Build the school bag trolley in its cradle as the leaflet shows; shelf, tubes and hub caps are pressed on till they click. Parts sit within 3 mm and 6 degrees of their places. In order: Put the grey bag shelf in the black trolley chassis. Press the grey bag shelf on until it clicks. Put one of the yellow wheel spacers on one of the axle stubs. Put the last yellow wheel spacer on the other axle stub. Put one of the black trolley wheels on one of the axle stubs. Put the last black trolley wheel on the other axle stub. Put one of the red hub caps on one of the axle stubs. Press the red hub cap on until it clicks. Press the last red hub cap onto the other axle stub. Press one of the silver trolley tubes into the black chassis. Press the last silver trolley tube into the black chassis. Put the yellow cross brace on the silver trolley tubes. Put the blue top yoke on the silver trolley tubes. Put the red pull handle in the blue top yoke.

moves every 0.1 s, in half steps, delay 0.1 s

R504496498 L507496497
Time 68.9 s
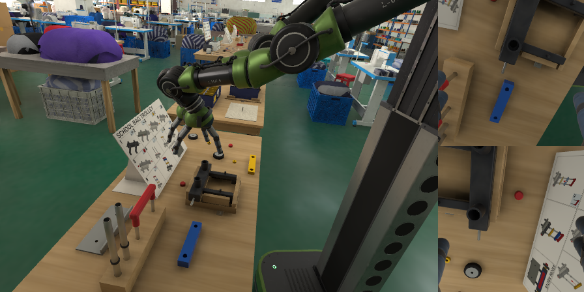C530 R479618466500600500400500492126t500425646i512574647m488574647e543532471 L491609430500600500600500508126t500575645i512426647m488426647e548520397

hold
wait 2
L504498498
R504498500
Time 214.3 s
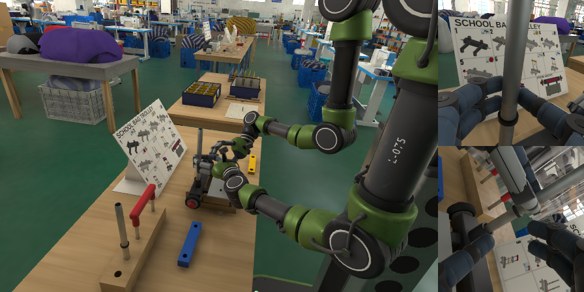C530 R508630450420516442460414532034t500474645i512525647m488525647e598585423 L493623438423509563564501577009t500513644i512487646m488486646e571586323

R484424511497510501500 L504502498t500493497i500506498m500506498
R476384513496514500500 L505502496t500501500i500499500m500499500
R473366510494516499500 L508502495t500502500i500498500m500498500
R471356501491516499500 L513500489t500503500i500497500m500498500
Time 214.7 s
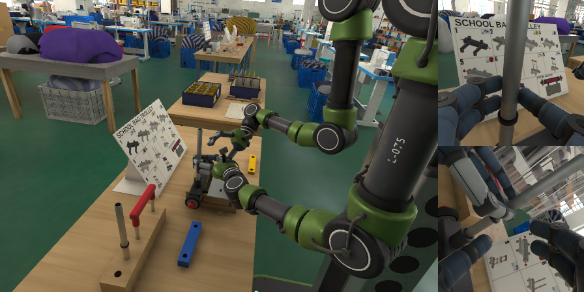C530 R505619452417515446462414535039t500472645i512527647m488528647e598584422 L492623437423508563564501577013t500515644i512485646m488484646e571586323

R472352493489516498500 L518498485t500504500i500497500m500497500
R473352479487516499500 L527498479t500511501i500491500m500491500
R475352469487516499500 L531496475i500491500
R473356456484514500500 L536496470499502502500i500493500
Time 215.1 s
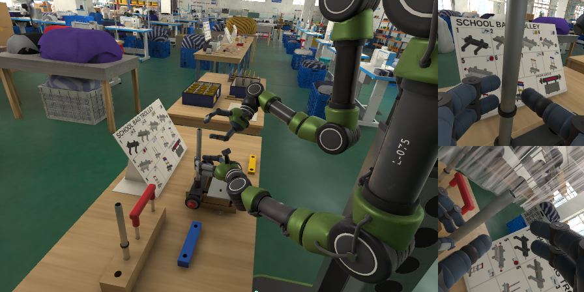C530 R500596451413514453464417542039t500471645i512528647m488528647e600584422 L495623435423508564564501577026t500521645i512479646m488479647e572586321

R473360444482514499500 L538498467498504503500
R472366430478512498500 L536504470497510510500t500502500
R470376417474512496500 L533510476495518513500
R465390402471510494500 L531514479494522518500
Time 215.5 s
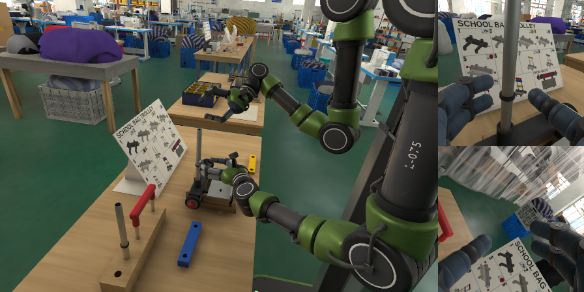C530 R495574443410512459466422553039t500471645i512528647m488528647e602584423 L501623431425507566566504575036t500527645i512474646m488474647e576585316

R462408389469508493500 L529516482493524519500
R457432377467506489500 L533518484493524519500
R453458367463504487500 L532518486492524521500
R448492364461502484500 L533518487490524520500
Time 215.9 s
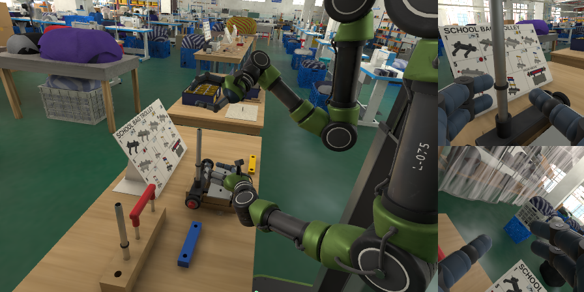C530 R489561426408510462466434566039t500471645i512528647m488528647e604584429 L506625428433503575574513566036t500527645i512474646m488474647e579585314

R445520365459500483500 L535518488490524520500
R446550372462498482500 L537518489490524520500
R446570379463496480500 L537518492492524521500
R447588389467494481500 L537518492492524521500
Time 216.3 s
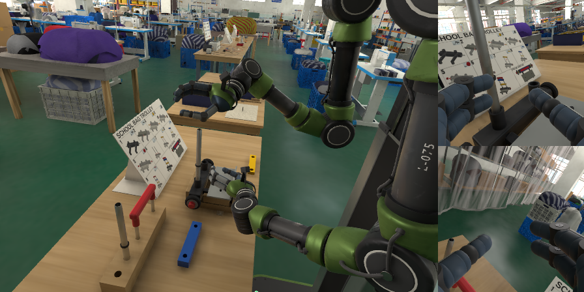C530 R480563405409510461461453579039t500471645i512528647m488528647e603585435 L511628427443500582580525555036t500527645i512474646m488474647e580585314

R448602399468492479500 L535518493492524521500
R449614409471492478500 L535518493490524520500
R451620417474492477500 L534516494490524520500
R453626423476492478500 L533516496490524520500
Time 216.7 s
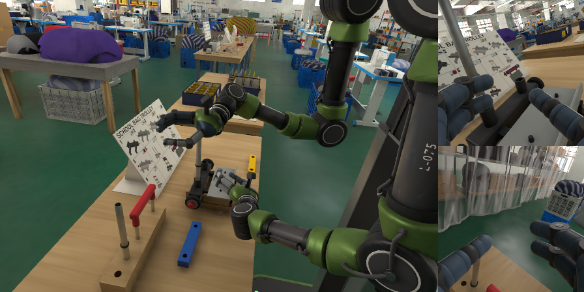C530 R472578389412513455453472584039t500471645i512528647m488528647e597586438 L517631426455498589583536543036t500527645i512474646m488474647e581585315

R453628430477492479500 L530516497490522520500
R456630437480492479500 L528516496490522520500
R459628443482492480500 L525516496490522520500
R462622450483492481500 L523516497490524520500
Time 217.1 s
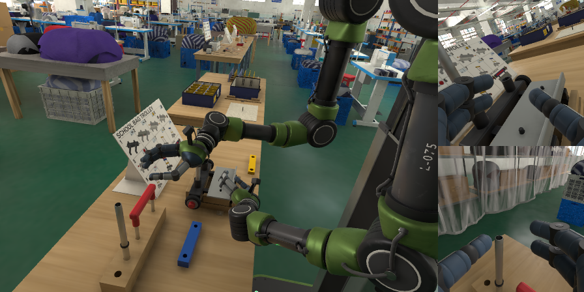C530 R464598378415517449447488584039t500471645i512528647m488528647e588586437 L522634425466498594583547531036t500527645i512474646m488474647e581585315

R468612456485492482500 L519516500490524520500
R478578471489494487500 L514514499488524521500
R489544484 L510514499489522519500
L508510498492516514500
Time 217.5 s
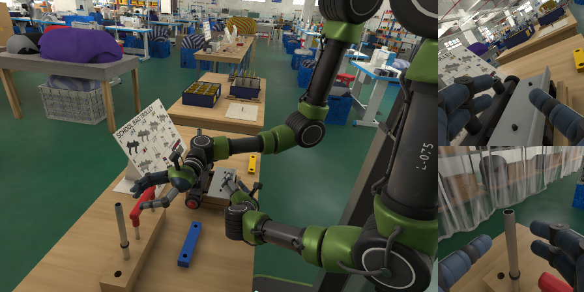C530 R459615371419520445443499582039t500471645i512528647m488528647e578586435 L525636425478501598580557517036t500527645i512474646m488474647e580585317

hold
hold
hold
L502498501499500502500
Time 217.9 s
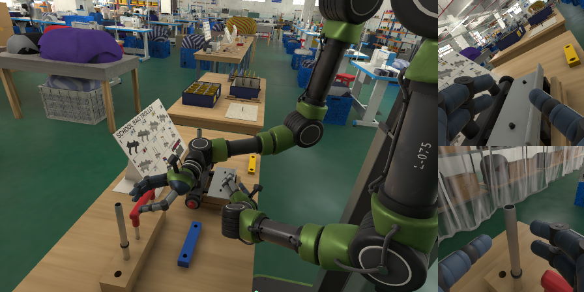C530 R459616371420521444443500582039t500471645i512528647m488528647e576586435 L526638425484502599578561512036t500527645i512474646m488474647e579585318

hold
hold
R486502489
R471506478
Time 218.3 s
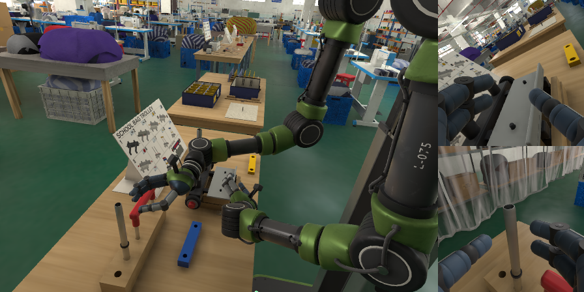C530 R459616371420521444443500582039t500471645i512528647m488528647e576586435 L526637425484503599578562511036t500527645i512474646m488474647e579585318

R458510468
R457510467
R462510470
R469506477
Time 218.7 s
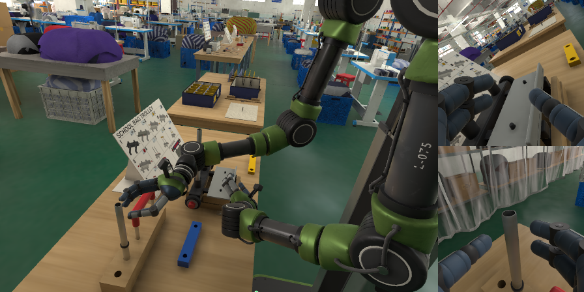C530 R453618366420521444443500582039t500471645i512528647m488528647e570585433 L526637425483503599578562511036t500527645i512474646m488474647e579585318

R480504486
hold
hold
hold
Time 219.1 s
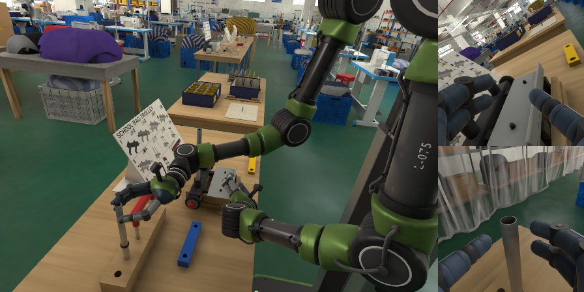C530 R449618364420521444443500582039t500471645i512528647m488528647e565584431 L526637425483503599578562511036t500527645i512474646m488474647e579585318

hold
Rt500504500i500495500m500495500
hold
Ri500495500m500495500
Rt500504500i500495500m500495500
Rt500504500i500495500m500495500
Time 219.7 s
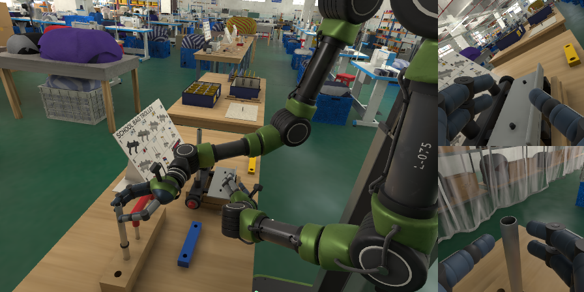C530 R449618364420521444443500582032t500475645i512523647m488524647e565584431 L526637425483503599578562511036t500527645i512474646m488474647e579585318

Rt500504500i500495500m500495500
Rt500504500i500495500m500495500
Rt500504500i500495500m500495500
Rt500504500i500495500m500495500
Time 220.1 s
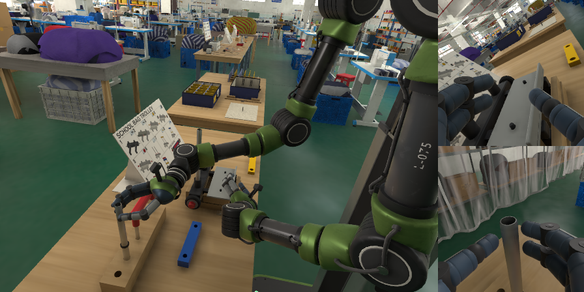C530 R449618364420521444443500582022t500479645i512518647m488518647e565584431 L526637425483503599578562511036t500527645i512474646m488474647e579585318

Rt500504501i500495500m500495500
Rt500504501i500495500m500495500
Rt500499500i500495500m500497500
Rt500503499i500498499m500497499
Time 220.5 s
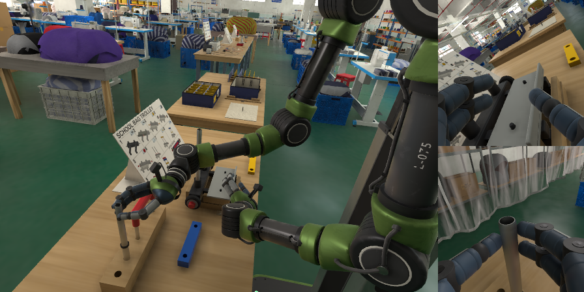C530 R449618364420521444443500582014t500483646i512514647m488514647e565584431 L526637425483503599578562511036t500527645i512474646m488474647e579585318

Rt500508496i500495497m500495497
Rt500513495i500494497m500493497
Ri500493497m500493497
R503492499i500492497m500492497
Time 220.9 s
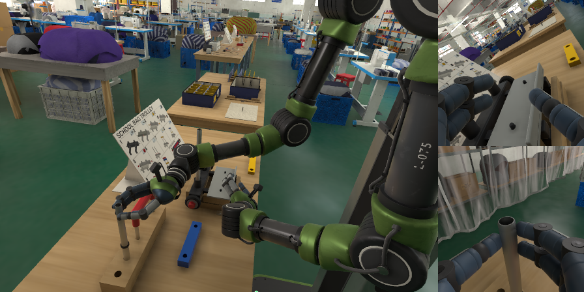C530 R449618364420521444443500582012t500484645i512513646m488513647e565584431 L526637425483503599578562511036t500527645i512474646m488474647e579585318

R503482499t500510496
R503468499
R503452499
R502432501
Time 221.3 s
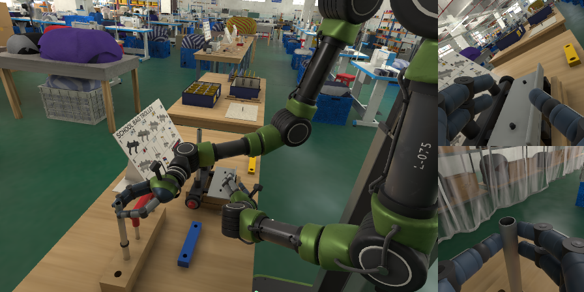C530 R449617364420521444443500582012t500484645i512513646m488513647e565584431 L526637425483503599578562511036t500527645i512474646m488474647e579585318

R502410501
R503392507501500503500
R508380518499500506500
R511378537496498511500
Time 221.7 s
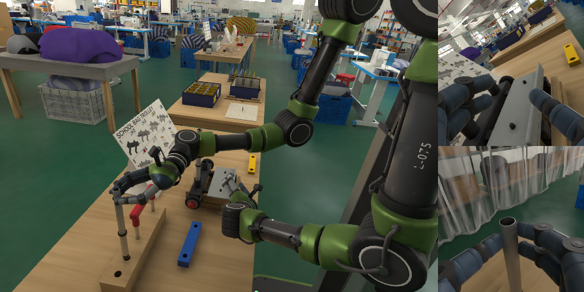C530 R449604364420521444443500582012t500484645i512513646m488513647e567584432 L526637425484503599578562511036t500527645i512474646m488474647e579585318

R517382557493496516500
R518392576490496517500
R517404589489496514500
R510418592490496513500
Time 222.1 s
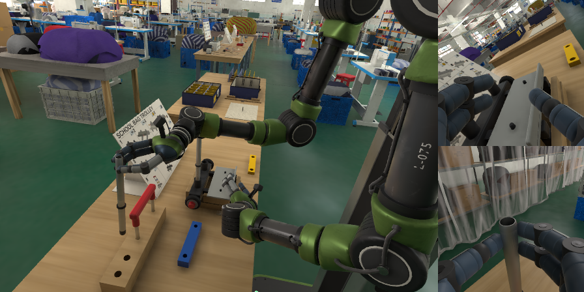C530 R451586371419514443442498581012t500484645i512513646m488513647e571585434 L526637425484503599578562511036t500527645i512474646m488474647e579585318

R504434584492496509500
R500450563494496506500
R499470537496498502500
hold
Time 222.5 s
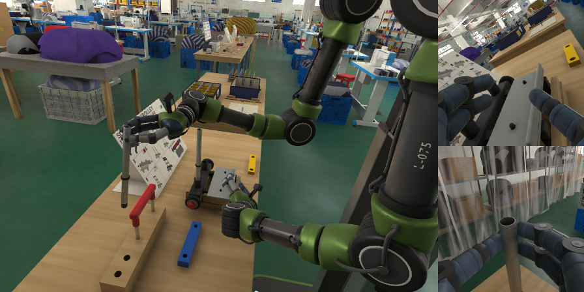C530 R452574384420507441440499580012t500484645i512513646m488513647e571585436 L526637425484503599578562511036t500527645i512474646m488474647e579585318

R501494505
hold
hold
hold
B499497500
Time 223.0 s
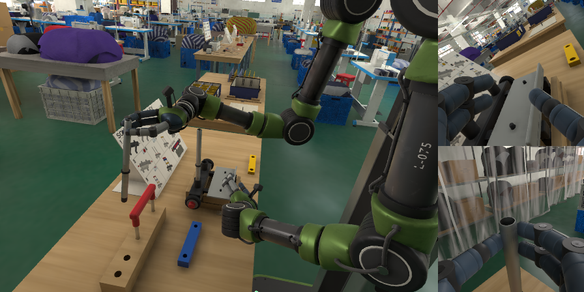C530 R452573387420507440440500580012t500484645i512513646m488513647e571585437 L526637425484503599578562511036t500527645i512474646m488474647e579585318

B497489500
L502500501 B493478499
B488467499
B484457499
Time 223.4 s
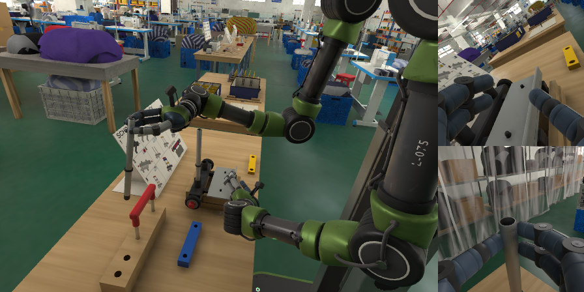C530 R454573391420507440440499580012t500484645i512513646m488513647e573585441 L528637430484502599578562511036t500527645i512474646m488474647e581585322

B482449499
B480442499
B478438499
B478437498
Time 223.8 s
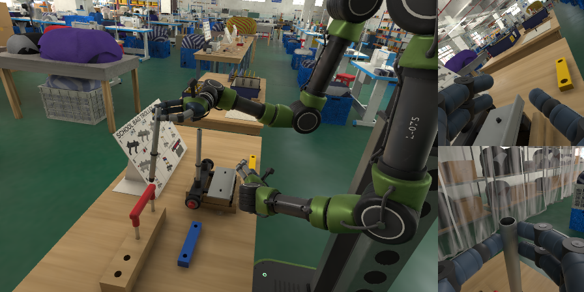C530 R466573413420507441440500580012t500484645i512513646m488513647e584585460 L540637452484503599578562511036t500527645i512474646m488474647e592585341

B478438498
B479440498
B480444499
B483451499
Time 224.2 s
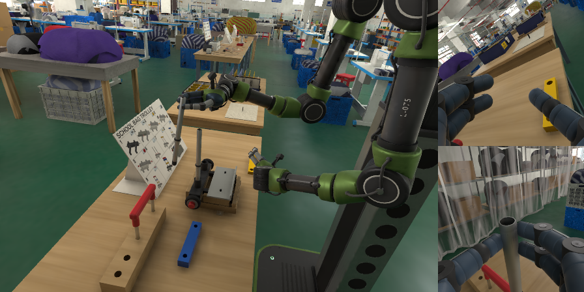C530 R480573438420506441441500581012t500484645i512513646m488513647e598585484 L554638476484503599578562510036t500527645i512474646m488474647e605585366

B486460499
B490470499
B493482500
B497493500
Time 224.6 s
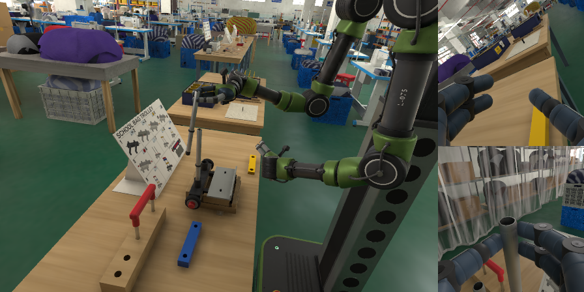C530 R489573454419506441441500581012t500484645i512513646m488513647e607585501 L563638491485503599578562510036t500527645i512474646m488474647e614585382

hold
hold
hold
hold
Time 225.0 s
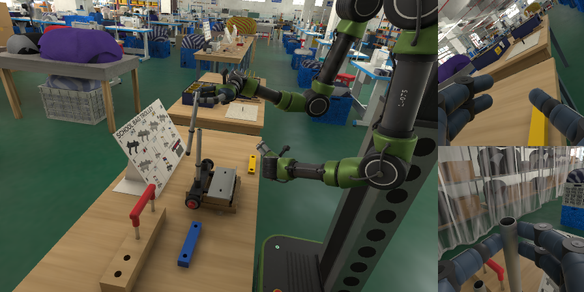C530 R488573453419507441441500581012t500484645i512513646m488513647e608585502 L563638491485503599578562511036t500527645i512474646m488474647e615585384

hold
hold
hold
hold
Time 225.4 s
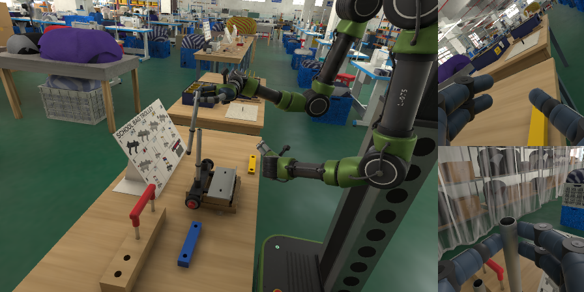C530 R489573454419506441441500581012t500484645i512513646m488513647e608585502 L563637491485503599578562510036t500527645i512474646m488474647e615585384

R512512523507502500500
R526526550513504498500
R540544573517504491500
R546556579516504484500
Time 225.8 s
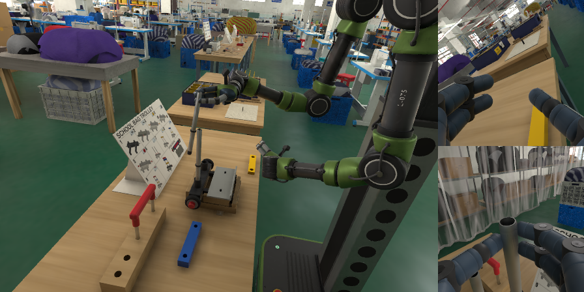C530 R490575458419509442442497581012t500484645i512513646m488513647e610585503 L563638491485503599578562510036t500527645i512474646m488474647e615585384

R544560566513502475500
R537556548509500473500
R524540526506500478500
R513522513t500509497m500491497
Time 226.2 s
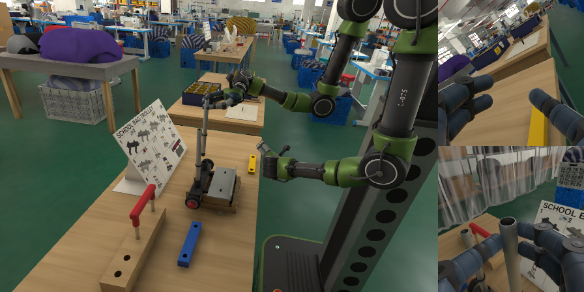C530 R497585468420523444442498582012t500484645i512513646m488513647e615586503 L563638491485503599578562510036t500527645i512474646m488474647e615585384

hold
hold
hold
R499512497499500502500
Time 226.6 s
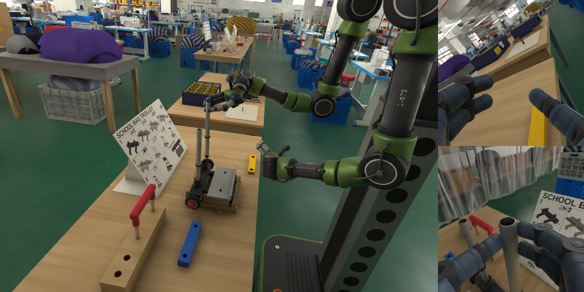C530 R498587469421526444442500582012t500484645i512513646m488513647e616586503 L563638491485503599578562510036t500527645i512474646m488474647e615585384

R498522496498500503500
R498526496
R499522497
R501518498
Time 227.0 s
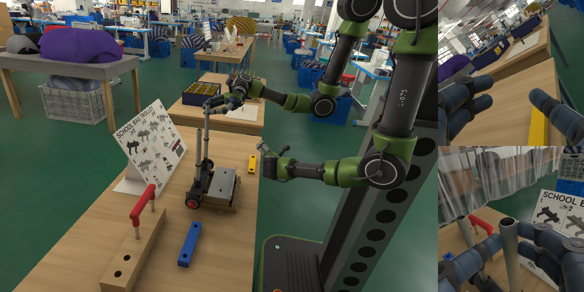C530 R497590469421525444442500582012t500484645i512513646m488513647e616586503 L563638491485503599578562510036t500527645i512474646m488474647e615585384

R501514498
R503514499
R503512499
R503512499
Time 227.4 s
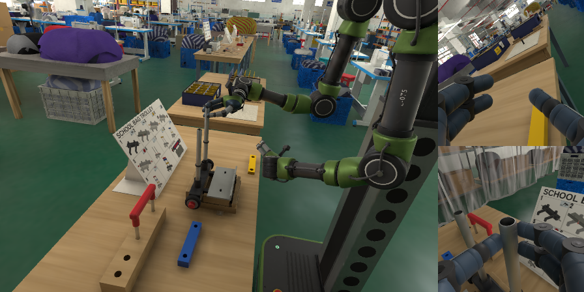C530 R497592469421525444442500582012t500484645i512513646m488513647e616586503 L563638491485503599578562510036t500527645i512474646m488474647e615585384

R502512501
hold
hold
hold
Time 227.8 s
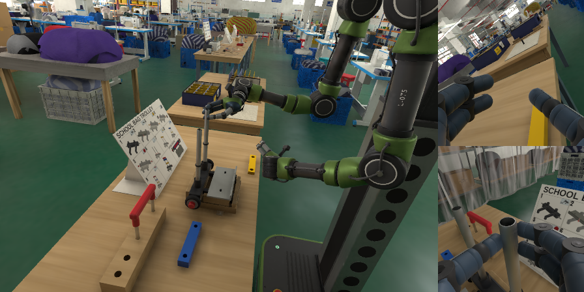C530 R497594469421525444442500582012t500484645i512513646m488513647e617586503 L563638491485503599578562510036t500527645i512474646m488474647e615585384

hold
R501508498t500512495i500489495m500489495
R502516497t500521490i500482492m500482492
R502524497t500527486i500477489m500477489
R503526499t500527485
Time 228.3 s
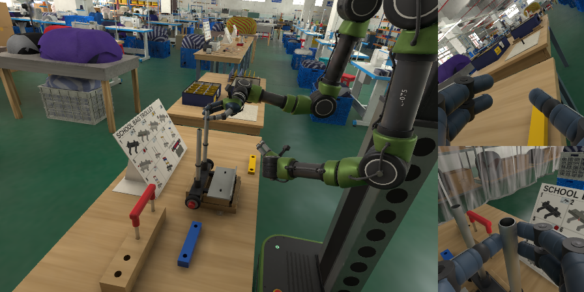C530 R497595469421525444442500582011t500484645i512512646m488512646e617586503 L563638491485503599578562510036t500527645i512474646m488474647e615585384

R503526499m500477488
R503522499t500526486
R503518499
R503518499
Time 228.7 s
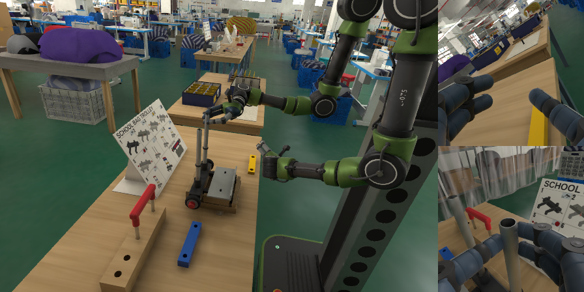C530 R497599469421525444442500582010t500485644i512512646m488512646e617586503 L563638491485503599578562510036t500527645i512474646m488474647e615585384

R503518499
R503522499500500500500
hold
hold
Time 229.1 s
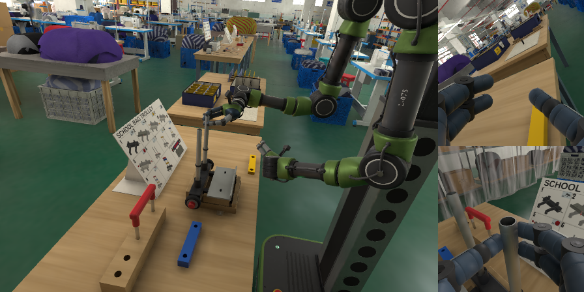C530 R497601469420524444442499582009t500485644i512512646m488512646e617586503 L563637491485503599578562510036t500527645i512474646m488474647e615585384

R503510499
R503500499
R503494499
R503490499
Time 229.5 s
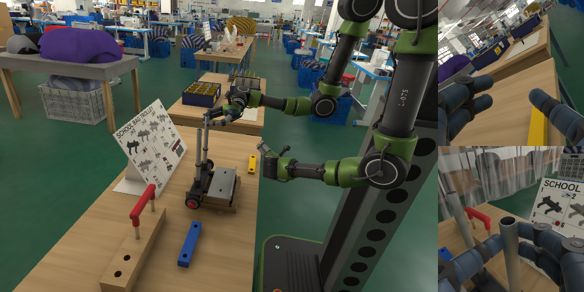C530 R497601468420524444442499582010t500485644i512512646m488512646e617586503 L563638491485503599578562510036t500527645i512474646m488474647e615585384

R503490499
hold
hold
hold
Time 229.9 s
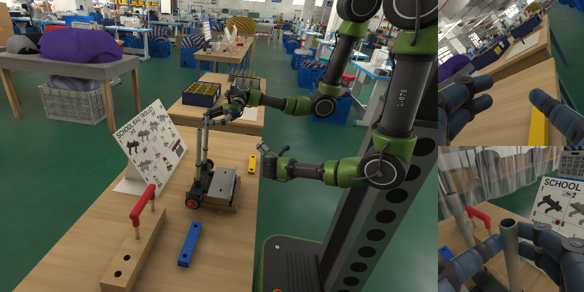C530 R497600468421525444442500582009t500485644i512511646m488512646e617586503 L563638491485503599578562510036t500527645i512474646m488474647e615585384

hold
hold
R502498501t500514494i500489496m500488496 L502494501494510510500t500507500i500493500m500493500
R503500502t500501500i500499500m500499500 L500490500490522520500
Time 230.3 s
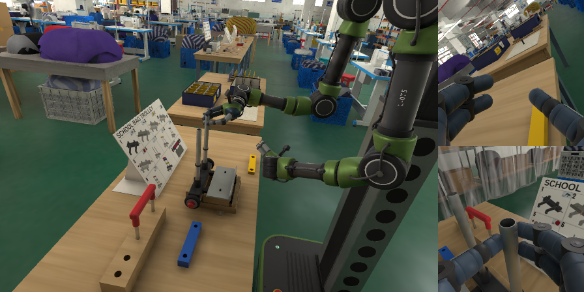C530 R497600468421525444442499582010t500485644i512511646m488512646e617586503 L563638491485503599578562510037t500527645i512474646m488474647e615585384

R505502503t500498500i500501500m500501500 L499486502485530529500
R507500504t500498500i500502500m500503500 L497488501483534532500
R512498507t500497499i500503499m500503499 L499490502482534534500
R519494511t500492500i500510499m500510499 L496492502482534534500
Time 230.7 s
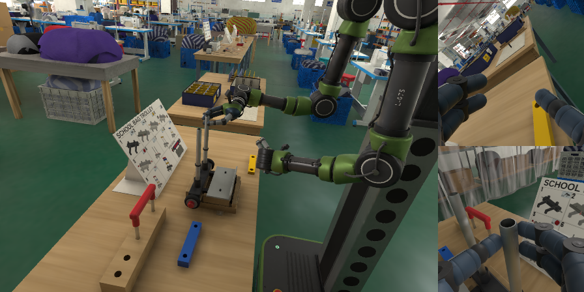C530 R498600469421524444442499582015t500482644i512514647m488515647e617586503 L563636491499509600568573494050t500534645i512467646m488467647e614586386

R527492516t500489501i500514499m500511500 L496496502481534533500
R534490520t500493501i500511500 L495498504481534533500
R542486527500502500500i500505501 L495498504481534533500
R548484536497506501500 L497500505481536533500
